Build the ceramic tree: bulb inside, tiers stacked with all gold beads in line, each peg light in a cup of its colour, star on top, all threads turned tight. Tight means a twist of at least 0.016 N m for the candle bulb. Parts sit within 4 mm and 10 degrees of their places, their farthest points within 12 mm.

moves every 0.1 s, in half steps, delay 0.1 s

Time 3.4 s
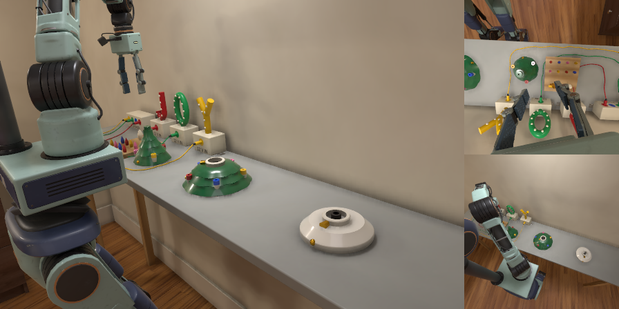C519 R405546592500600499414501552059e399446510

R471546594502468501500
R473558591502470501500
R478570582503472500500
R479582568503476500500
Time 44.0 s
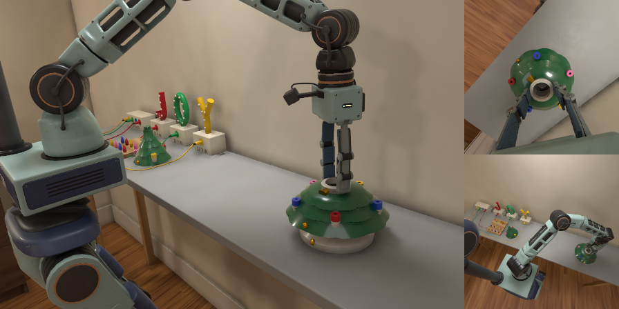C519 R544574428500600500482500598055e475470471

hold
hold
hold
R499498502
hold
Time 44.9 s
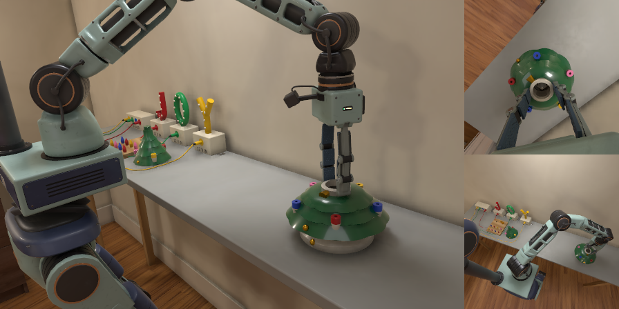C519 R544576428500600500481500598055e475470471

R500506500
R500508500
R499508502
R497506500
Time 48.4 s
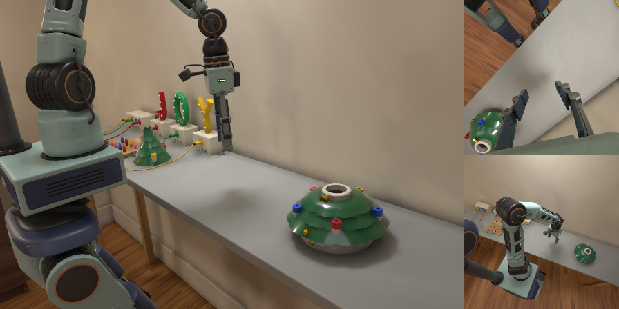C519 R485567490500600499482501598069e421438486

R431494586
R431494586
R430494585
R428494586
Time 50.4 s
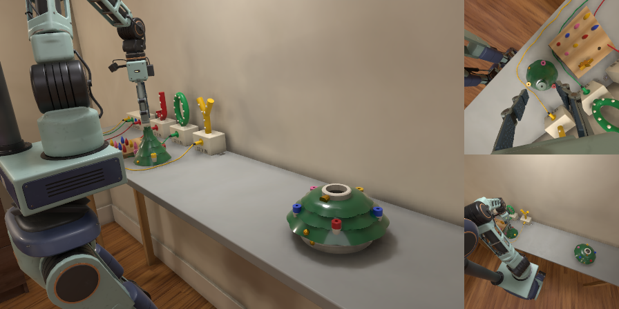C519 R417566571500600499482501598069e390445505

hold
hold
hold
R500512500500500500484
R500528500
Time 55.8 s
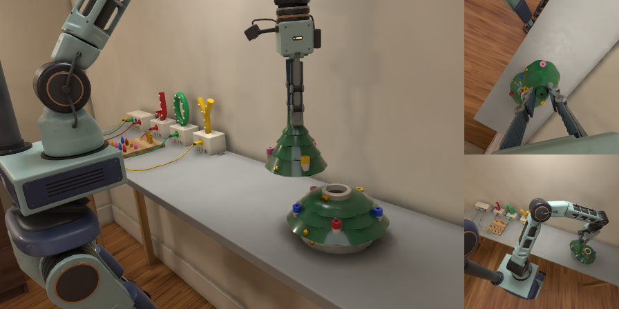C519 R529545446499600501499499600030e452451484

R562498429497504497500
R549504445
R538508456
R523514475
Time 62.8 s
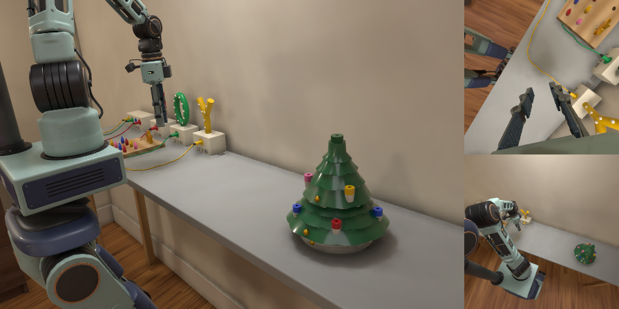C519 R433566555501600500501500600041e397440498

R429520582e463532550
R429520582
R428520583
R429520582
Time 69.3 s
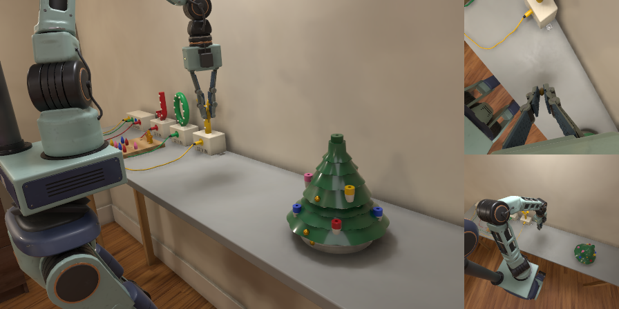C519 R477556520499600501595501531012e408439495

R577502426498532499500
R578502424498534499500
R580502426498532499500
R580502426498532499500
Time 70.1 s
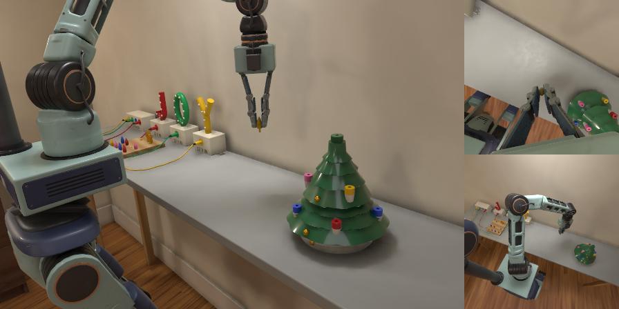C519 R512557487499600500598501482012e435450504

R578502424500532497500e580544493
R580502423500534497500
R577502426500532497500
R578502424498532499500
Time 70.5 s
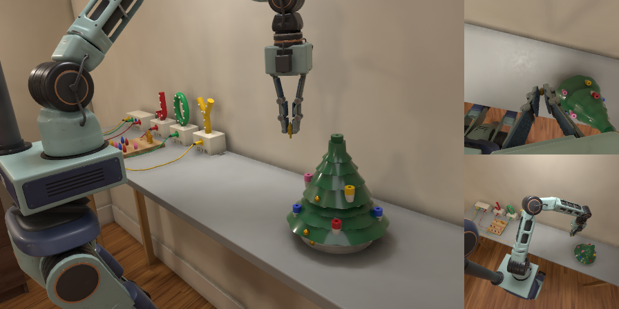C519 R530557470499600500590501457012e453460502

R581504424498532499500
R579508427500532497500
R577512426500532497500
R569526433500528497500
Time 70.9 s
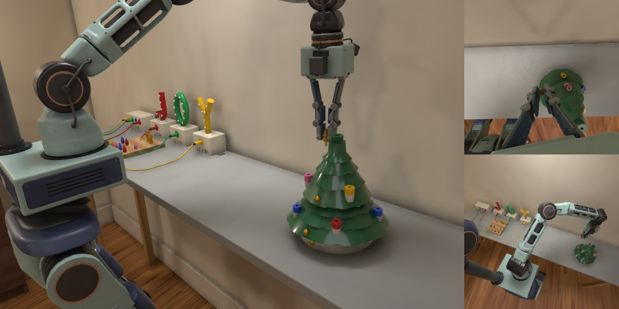C519 R547559454499600500577501436012e471472492

R558548447501524498500
R538560466500516497500
R516562487e518536497
R503552500e507524511
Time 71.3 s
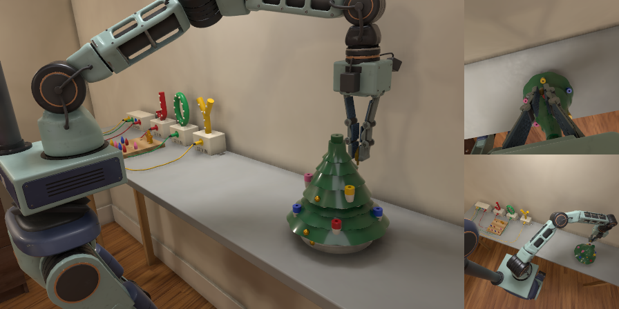C519 R560568442499600500565501424012e482485480

R499536502e504512508
R500520500e502506504
Re502504501
hold
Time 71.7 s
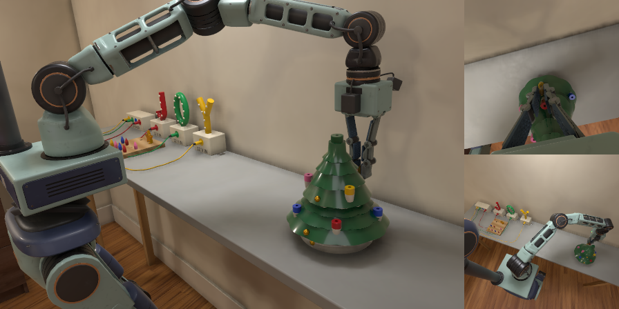C519 R560576441500600500564500423012e484489481

hold
hold
hold
R499500502
R499504502
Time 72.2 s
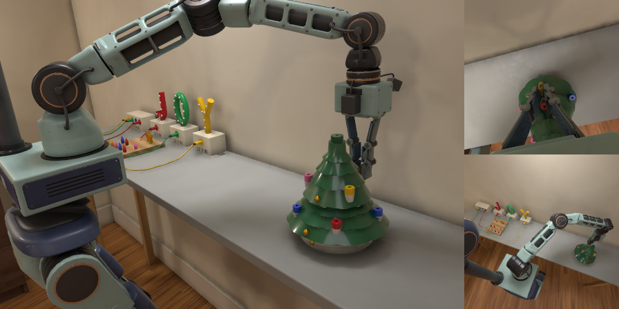C519 R560576441500600500564500424012e484489481

R497506500
R497508500
R499508502
R502510501
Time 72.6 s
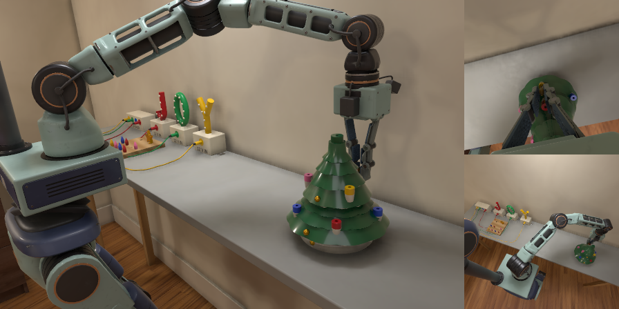C519 R560578442500600500564500424012e483489482

R500510500
R500508500
R500508500
R500510500
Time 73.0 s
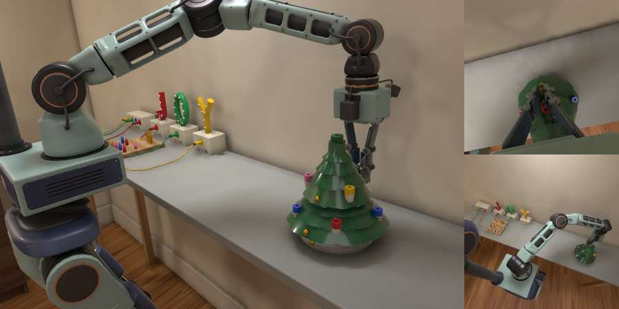C519 R560579442500600500564500424012e484490482

R500510500
R500510500
R500510500
hold
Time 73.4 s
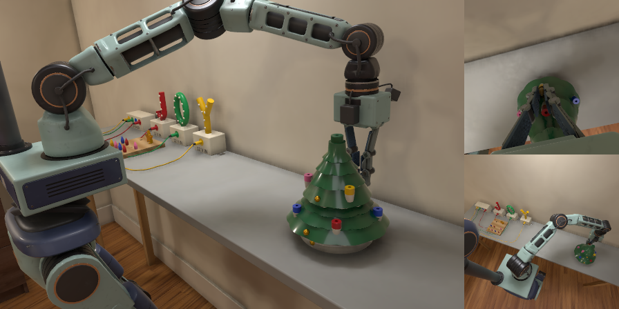C519 R560582442500600500564500424012e484491482

hold
R500500500500500500511
hold
hold
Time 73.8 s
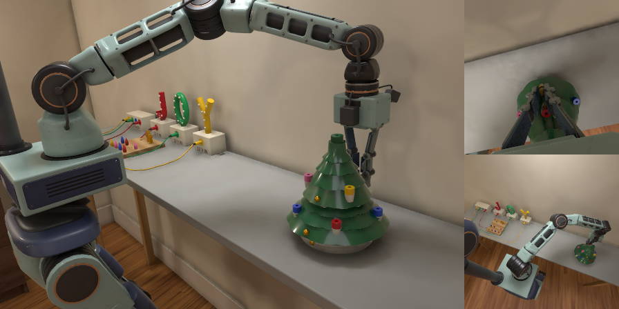C519 R560582442500600500564500424017e484491482

R500500500
hold
hold
R500482500
R500462500
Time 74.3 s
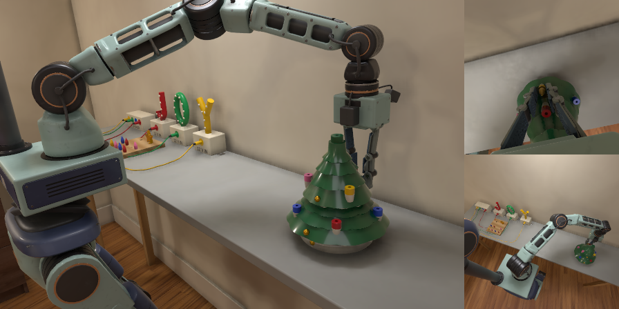C519 R560582442500600500564500424024e484491482

R499430502500500500503
R496406505502498501500
R490394510502496501500
R481396518500492500500e473452512
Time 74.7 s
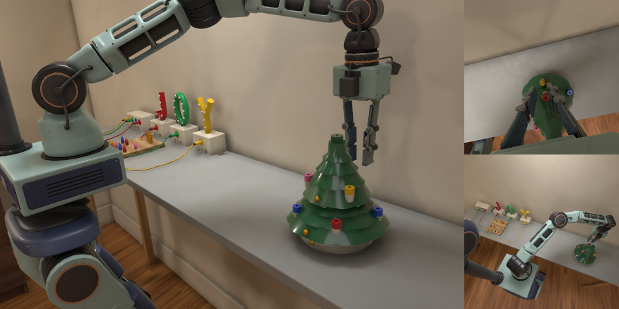C519 R559565442500600500565500424027e482484481

R467410538500484500500e461446533
R451436555500476500500e448442546
R439480566499470502500e439446556
R431520573499466502500e441458561
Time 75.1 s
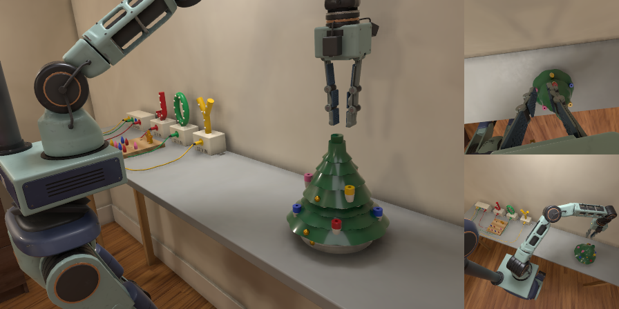C519 R551548451501600500575499434027e473472487

R429540576500464503500
R427540572500466503500
R425534571500468500500
R420530574500466500500
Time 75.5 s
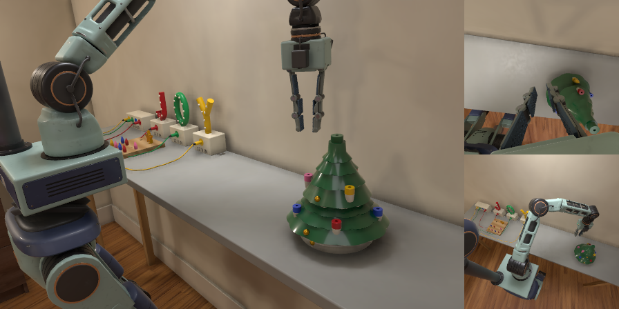C519 R535556468500600500590500456027e459463499

R418524573500466503500
R417520572500468503500
R418516570499468502500e426468515
R414512572500466500500e426468510
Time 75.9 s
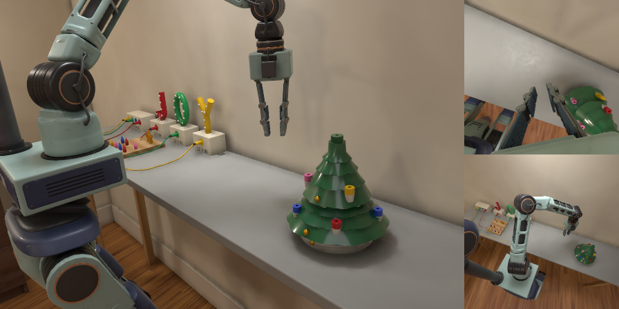C519 R517561484500600500598500480027e442454504

R415512571502466501500
R415512568500468503500
R414512569500468503500
R417510569500468500500
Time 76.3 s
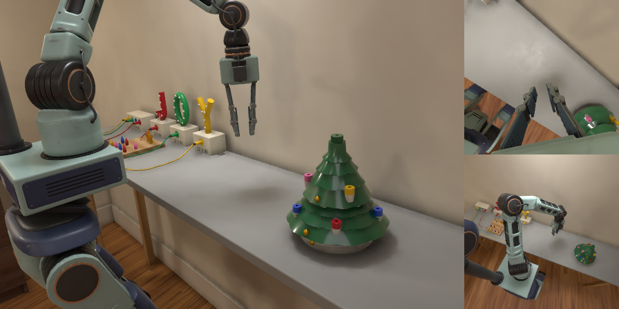C519 R498564499500600500600500506027e426447505

R417510569500468500500
R415510571500468503500
R415510571500468503500
R414510569502468501500
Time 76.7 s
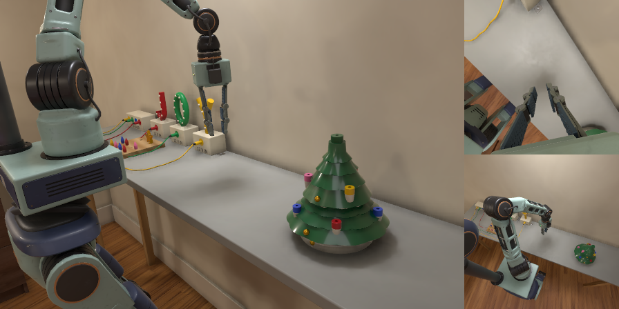C519 R479566514501600500595500530027e413442501

R414510569502468501500
R414510569500466503500
R415512571500466503500e463502501
R415512571502468501500e463504504
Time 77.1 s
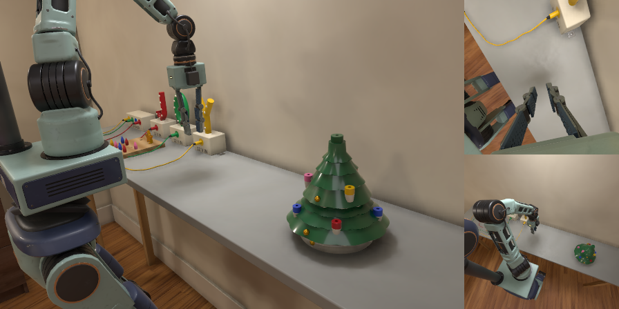C519 R460568530500600500585500553027e404440498

R415510571500468500500
R415510571500468500500
R414512569502468501500
R415510568502468501500
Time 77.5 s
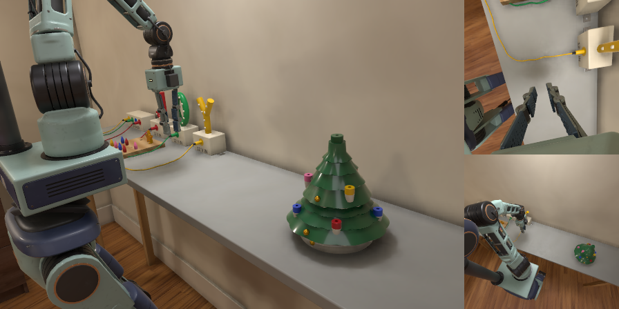C519 R441571545501600499569500572027e396441500

R417510569502468501500
R415510571502466501500
R414510572502466501500
R414510569502468501500
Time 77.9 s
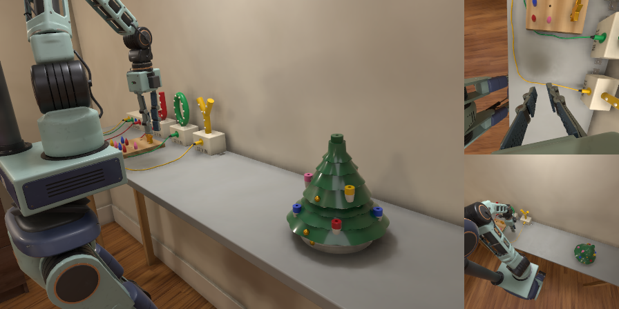C519 R422573560501600500548500587027e389444504

R414512569502468501500
R415512571502466501500e464528532
R417514569502468501500
R418518567502468501500
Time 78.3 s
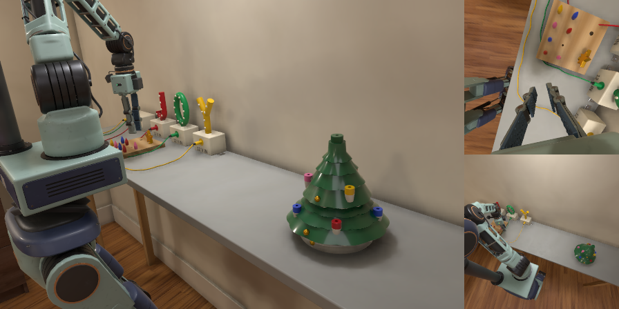C519 R403576576501600500525500597027e381449510

R431522557502474501500
R445522546502478501500
R463522530502486501500
R484518513502494501500
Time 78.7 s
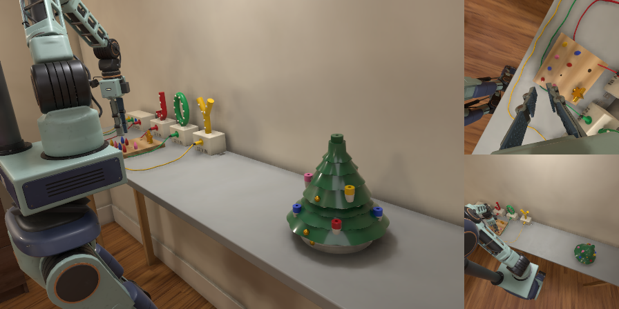C519 R389581587500600500506500600027e375457518

R496510505
hold
hold
R500500500500500500500
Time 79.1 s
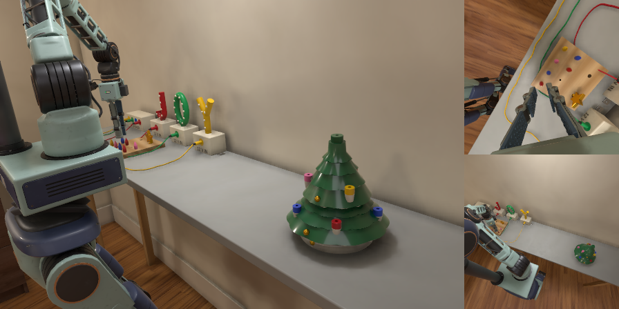C519 R388583588500600500505500600027e375459520

hold
hold
hold
R503518500
R503538500
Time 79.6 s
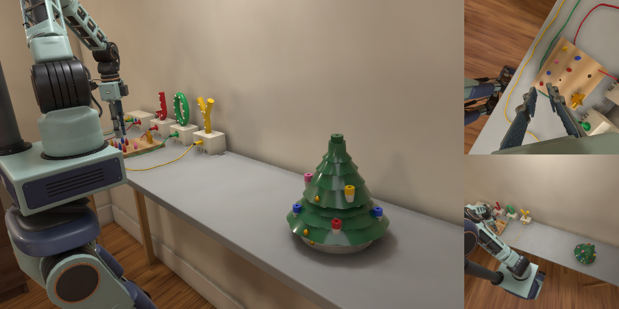C519 R388583588500600500505500600027e375459520

R501554498
R500556500
R501546498
R500530500
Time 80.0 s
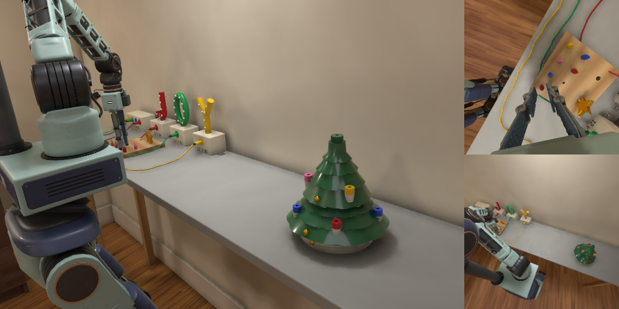C519 R388593588500600500505500600027e374464524

R500512500
hold
hold
hold
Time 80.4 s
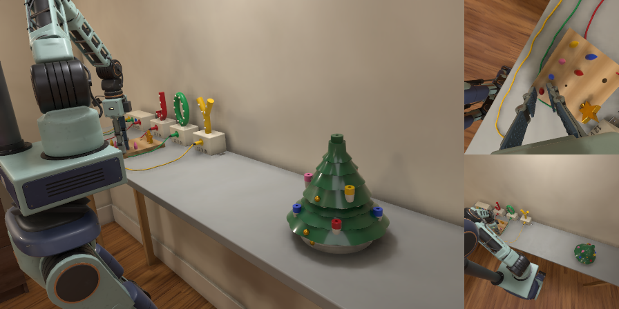C519 R388597588500600500505500600027e374466526

R500500500500500500482
hold
hold
hold
hold
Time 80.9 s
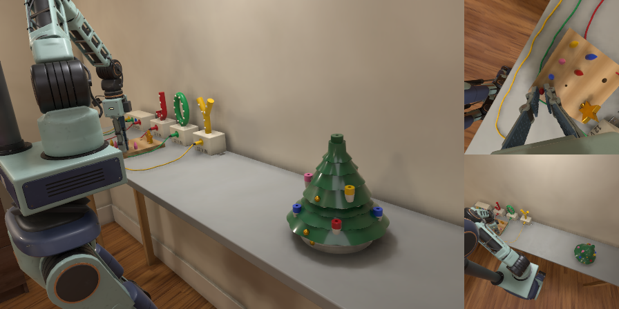C519 R388597588500600500505500600013e375466526

hold
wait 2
R500490500
R500474500
R503448497
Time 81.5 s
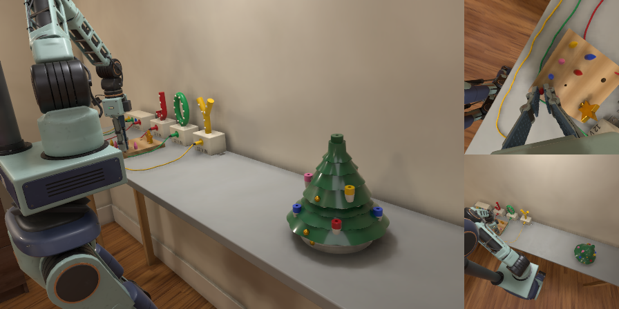C519 R388596588500600500505500600013e375465526

R508418493500502500500
R515402484498508499500
R528402471498514499500e511450445
R545416459497518500500e518452443
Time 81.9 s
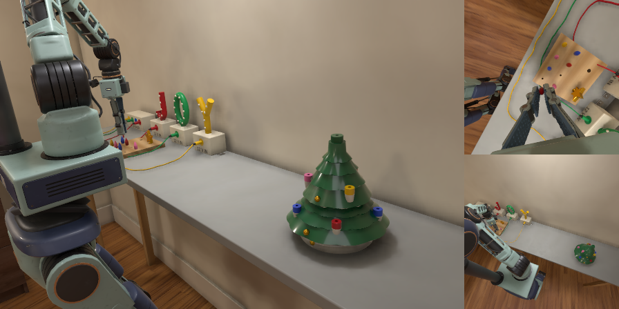C519 R391577585500600501509499600013e376456517

R559428445499524502500e526452442
R570448435499528502500
R575468432498532499500
R582482427498534499500
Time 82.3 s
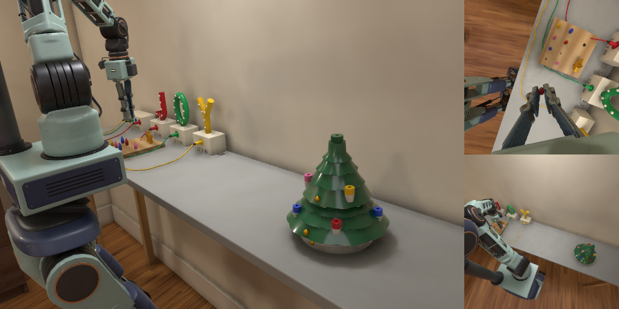C519 R404563573499600501527499596013e382445504

R583490425498534499500
R583494425498534499500
R582496427498534499500
R582496427498534499500
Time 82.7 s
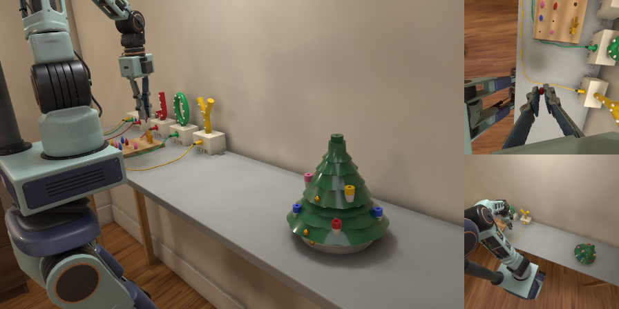C519 R422561557500600501552499586013e390439494

R582496427498534499500
R583494425498534499500
R583494425498534499500e523492475
R580494426498532499500
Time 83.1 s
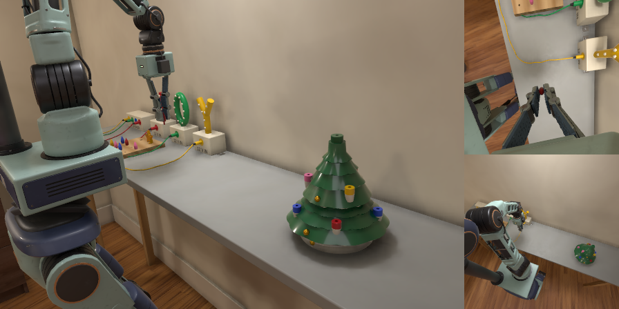C519 R440560540500600501572500569013e398436486

R580494426498532499500
R582494427498534499500
R582496427498534499500
R583496425498534499500
